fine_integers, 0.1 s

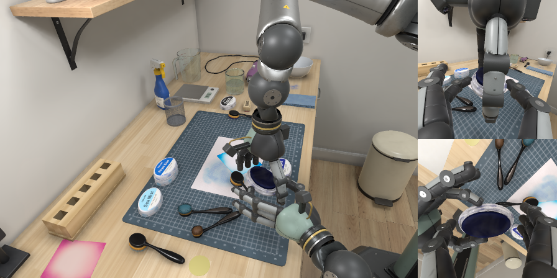R 468 -261 908, 1 2 -100, 0 -100 -2, 118, tips 0 -68 145, 23 66 147, 0 67 147, -23 66 146. L 472 -241 903, 1 -100 0, -100 -1 -1, 61, tips 0 43 145, 23 -78 145, 0 -36 146, -23 -77 145. Camera 758 122 1393, -31 -73 -61, -90 43 -7
46791,-26092,90793,-31186,-4,-132,11754,0,-6840,14506,2303,6642,14653,0,6684,14657,-2303,6592,14633,47186,-24085,90333,12067,-12142,12218,6071,0,4258,14480,2303,-7790,14524,0,-3583,14626,-2303,-7727,14512

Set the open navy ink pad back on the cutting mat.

46781,-26069,90810,-31185,-2,-137,11035,0,-6340,14506,2303,6142,14653,0,6184,14657,-2303,5992,14633,47181,-24065,90339,12068,-12141,12218,4620,0,2575,14219,2303,-7799,14529,0,-945,14012,-2303,-7735,14506
